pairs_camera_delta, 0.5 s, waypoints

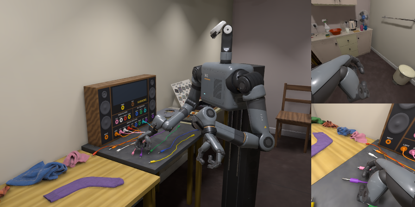R -81 302 1576, -1 98 -22, -95 6 31, 10, tips 18 27 108, 26 65 109, 6 44 75, -13 40 67. L 201 253 994, -45 89 -9, -70 -29 65, 10, tips 18 -28 107, 26 -64 109, 6 -44 75, -13 -40 67. Base. Camera 702, -1 -97 -25

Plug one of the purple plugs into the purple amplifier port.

R: position x=-7 y=+13 z=-10 rotation rx=+0.0 ry=+0.5 rz=+0.1 grip=-1 thumb thumb_x=+0 thumb_y=+0 thumb_z=+0 index index_x=+0 index_y=+1 index_z=+0 middle middle_x=+0 middle_y=+0 middle_z=+0 ring ring_x=+0 ring_y=+0 ring_z=+0 | L: grip=-1 thumb thumb_x=+0 thumb_y=+0 thumb_z=+0 index index_x=+0 index_y=+0 index_z=+0 middle middle_x=+0 middle_y=+0 middle_z=+1 ring ring_x=+0 ring_y=+0 ring_z=+0 | base forward=+0 left=+0 turn_left=+0.0
